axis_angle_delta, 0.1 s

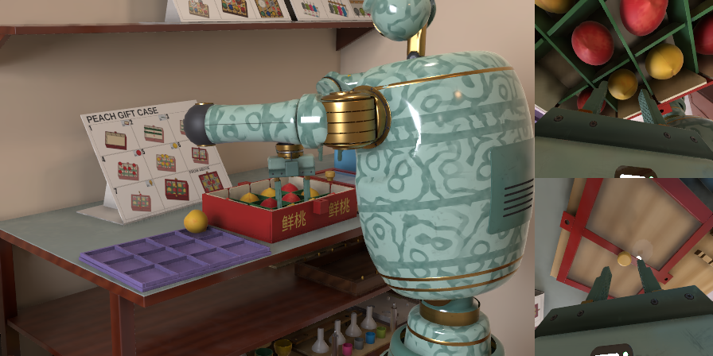R 626 -332 98, 0 0 -100, -71 -70 0, 46. L 412 56 62, -8 0 -100, -69 -72 6, 55. Base. Camera -762 1310 523, 69 -69 -22, -70 -71 0

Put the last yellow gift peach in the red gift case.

right position: 0.0 0.0 0.0
left position: 0.1 0.0 4.0; rotation: -0.01 -0.70 0.71 1.0
base: 0.0 0.0 0.0
